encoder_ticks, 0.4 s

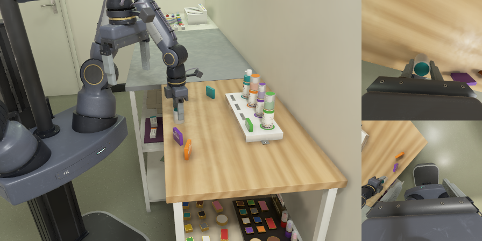R joints -48 30 1 74 -13 92 50, 373 56 309, 0 0 -100, 0 -100 0, 110. L joints 29 8 1 130 -31 36 50, 288 351 35, 0 0 -100, 81 -59 0, 40. Torso joints 503. Base. Camera 920 -453 564, -54 69 -48, 81 59 -5
1499,2388,2055,2885,1896,3095,2619,110,2379,2143,2057,3524,1700,2460,2614,40,503,0,0,2048

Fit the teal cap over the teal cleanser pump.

1500,2388,2055,2884,1896,3095,2618,110,2418,2114,2052,3295,1812,2680,2417,35,503,0,0,2048
